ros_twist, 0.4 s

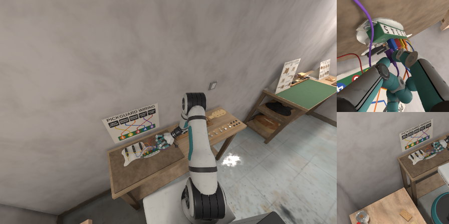R 513 43 923, 3 85 -53, -4 53 84, 39, tips 0 28 100, 9 -2 148, 16 21 108, -16 22 108, -12 -3 150. Base. Camera 20 154 1742, 69 -28 -67, -38 -93 0

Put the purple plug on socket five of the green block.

twist: {linear: {x: -0.002, y: -0.003, z: -0.015}, angular: {x: 0.04, y: -0.13, z: 0.09}}
gripper: {position: 0.039}
thumb: {thumb_x: 0.000, thumb_y: 0.000, thumb_z: 0.000}
index: {index_x: 0.000, index_y: 0.000, index_z: 0.000}
middle: {middle_x: 0.000, middle_y: 0.000, middle_z: 0.000}
ring: {ring_x: 0.000, ring_y: 0.000, ring_z: 0.000}
little: {little_x: 0.000, little_y: 0.000, little_z: 0.000}
cmd_vel: {linear: {x: 0.000, y: 0.000}, angular: {z: 0.000}}
